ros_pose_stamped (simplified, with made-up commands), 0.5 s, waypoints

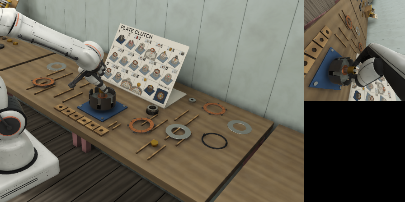R 494 38 107, 56 -8 -83, 15 99 0, 13, tips 21 42 176, 22 90 178, 9 64 89, -14 61 79, -31 60 72. Base. Camera -289 -957 802, 64 57 -51, 70 -71 7
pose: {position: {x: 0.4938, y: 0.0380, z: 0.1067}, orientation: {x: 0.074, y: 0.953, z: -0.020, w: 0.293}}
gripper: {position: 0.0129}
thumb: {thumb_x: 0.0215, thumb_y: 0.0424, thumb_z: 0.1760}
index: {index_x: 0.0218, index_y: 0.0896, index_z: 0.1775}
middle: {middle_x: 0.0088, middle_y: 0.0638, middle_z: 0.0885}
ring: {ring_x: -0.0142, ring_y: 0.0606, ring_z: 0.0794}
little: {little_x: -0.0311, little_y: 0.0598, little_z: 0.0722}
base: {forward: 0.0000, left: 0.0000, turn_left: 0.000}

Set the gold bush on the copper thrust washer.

pose: {position: {x: 0.4935, y: 0.0391, z: 0.0965}, orientation: {x: 0.074, y: 0.953, z: -0.020, w: 0.293}}
gripper: {position: 0.0000}
thumb: {thumb_x: 0.0223, thumb_y: 0.0540, thumb_z: 0.1733}
index: {index_x: 0.0232, index_y: 0.0793, index_z: 0.1747}
middle: {middle_x: 0.0087, middle_y: 0.0638, middle_z: 0.0885}
ring: {ring_x: -0.0144, ring_y: 0.0610, ring_z: 0.0788}
little: {little_x: -0.0304, little_y: 0.0593, little_z: 0.0727}
base: {forward: 0.0000, left: 0.0001, turn_left: 0.000}
